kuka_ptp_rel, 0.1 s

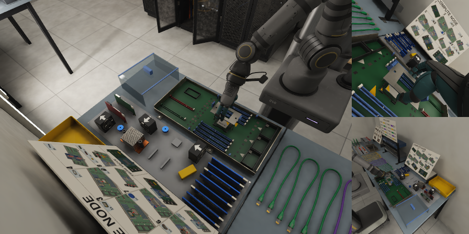R joints 47 2 9 136 65 25 -94, 388 -152 86, 2 1 -100, 100 1 2, 54, tips 13 6 104, 18 72 106, 3 73 105. Torso joints 502. Base. Camera 824 6 684, -42 -40 -81, -63 77 -5

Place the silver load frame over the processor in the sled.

PTP_REL {A1 0.15, A2 1.22, A3 0.10, A4 0.16, A5 2.55, A6 -0.58, A7 -2.99}
GRIP(38.6)
